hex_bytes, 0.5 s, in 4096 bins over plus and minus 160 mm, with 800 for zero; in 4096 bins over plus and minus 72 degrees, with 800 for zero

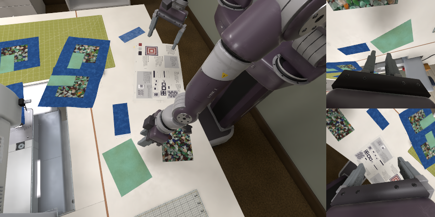R 38 434 548, -30 91 -28, -91 -18 37, 94. L -16 554 184, -48 87 -8, -15 -17 -97, 30. Camera 676, 8 87 48, 100 -9 0

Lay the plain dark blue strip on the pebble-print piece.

7FE8087FC8008008000005CE616B1A7538D75B1AEE
